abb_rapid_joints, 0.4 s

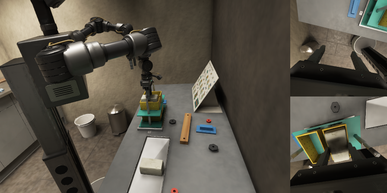R joints 93 -9 -113 81 -67 6 34, 484 46 1007, 0 0 -100, -54 -84 0, 56. L joints 114 52 -124 99 -73 12 -78, 509 431 1117, 0 0 -100, -54 -84 0, 82. Torso joints 887. Base. Camera 173 -882 1486, 26 86 -44, 93 -35 -13
T_ROB_R: MoveAbsJ [92.7,-9.5,-112.8,81.0,-67.5,6.1,33.6], vmax, fine, tool0;
T_ROB_R: g_MoveTo 55.5;
T_ROB_L: MoveAbsJ [114.3,52.1,-124.2,99.5,-73.2,11.9,-78.1], vmax, fine, tool0;
T_ROB_L: g_MoveTo 82.3;
Set_torso [887.0];
Set_base [0.0,0.0,0.0];

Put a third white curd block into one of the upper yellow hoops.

T_ROB_R: MoveAbsJ [91.3,-9.8,-113.6,80.1,-66.8,5.0,33.1], vmax, fine, tool0;
T_ROB_R: g_MoveTo 53.4;
T_ROB_L: MoveAbsJ [114.3,52.2,-124.2,99.5,-73.2,11.9,-78.1], vmax, fine, tool0;
